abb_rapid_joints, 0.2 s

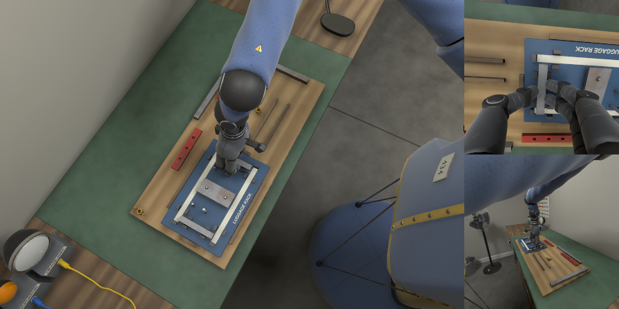R joints 116 23 -112 120 -67 14 107, 623 -8 52, 1 4 -100, 19 98 4, 10, tips 0 -17 176, 15 16 178, -15 16 178. Torso joints 544. Base. Camera 470 321 992, 16 -33 -93, -95 -32 -5
MoveAbsJ [115.9,23.0,-111.6,120.2,-66.7,14.1,106.7], vmax, fine, tool0;
g_MoveTo 10.1;
Set_thumb [0.0,-16.8,176.2];
Set_index [15.2,15.9,178.2];
Set_middle [-15.2,15.7,178.1];
Set_torso [544.0];
Set_base [0.0,0.0,0.0];

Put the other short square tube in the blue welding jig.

MoveAbsJ [115.9,23.0,-111.7,120.2,-66.7,14.1,106.7], vmax, fine, tool0;
g_MoveTo 0.0;
Set_thumb [0.0,-17.8,176.2];
Set_index [15.2,16.9,178.1];
Set_middle [-15.2,16.8,178.1];
